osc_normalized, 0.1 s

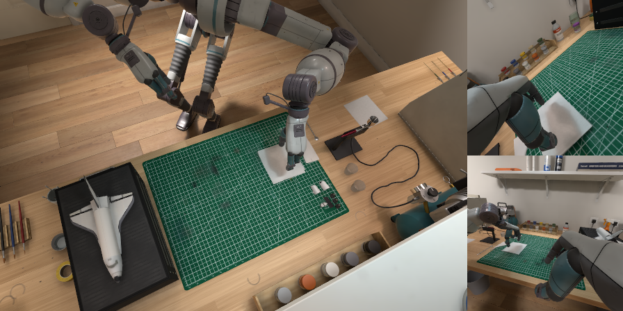R 483 157 205, -22 47 -86, 72 67 18, 35, tips 21 20 153, 22 96 155, 9 54 93. L 489 593 58, 0 0 -100, -85 -53 0, 50, tips 21 -10 153, 22 -106 155, 8 -55 93. Camera 965 512 904, -43 -10 -90, -35 93 7

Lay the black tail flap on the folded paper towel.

[0.000, -0.001, 0.013, 0.000, 0.000, 0.000, 0.42, 0.000, 0.000, 0.000, 0.000, 0.000, 0.000, 0.000, 0.000, 0.000, 0.000, -0.001, 0.009, 0.000, 0.000, 0.000, 0.15, 0.000, 0.000, 0.000, 0.000, 0.000, 0.000, 0.000, 0.000, 0.000]
